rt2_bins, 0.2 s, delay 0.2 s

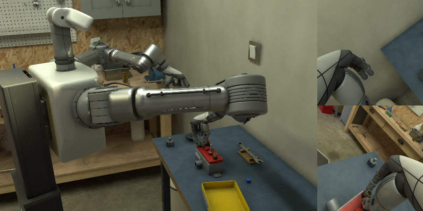R 500 -173 83, 0 -1 -100, -16 99 -1, 6, tips 16 34 134, 17 66 136, 7 47 80, -11 44 71. L 605 126 182, 0 0 -100, -95 31 0, 67, tips 12 -9 134, 26 -92 136, 6 -93 136, -11 -44 71. Base. Camera -232 -1016 692, 50 78 -37, 83 -55 -4

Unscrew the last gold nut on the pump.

0 129 128 128 128 128 127 255 128 129 128 128 127 127 128 128 128 128 128 128 128 128 128 128 128 128 91 128 128 128 128 128 128 128 128 128 128 128 128 128 128 128
